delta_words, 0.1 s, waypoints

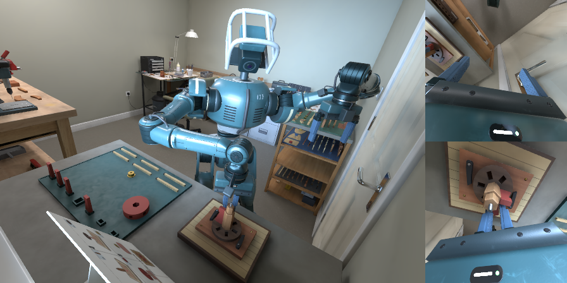R 103 472 466, 0 100 0, -100 0 8, 15. L 418 255 595, 0 100 0, 99 0 11, 110. Base. Camera 575, 5 46 89, 99 -10 0

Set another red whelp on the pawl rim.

R up 5 ccw 1 close 1 L right 0 B500500500
